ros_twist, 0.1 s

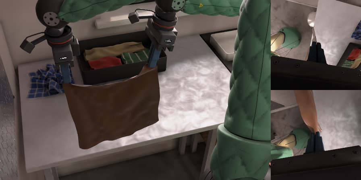R 457 397 336, -5 22 -97, 98 20 -1, 2. L 406 644 337, 1 0 -100, 98 18 0, 1. Camera -356 519 943, 75 -7 -66, -9 -100 0

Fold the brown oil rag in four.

right_twist: {linear: {x: -0.157, y: -0.017, z: -0.018}, angular: {x: 0.00, y: 0.00, z: 0.00}}
right_gripper: {position: 0.000}
left_twist: {linear: {x: -0.165, y: -0.014, z: -0.026}, angular: {x: 0.00, y: 0.00, z: 0.05}}
left_gripper: {position: 0.000}
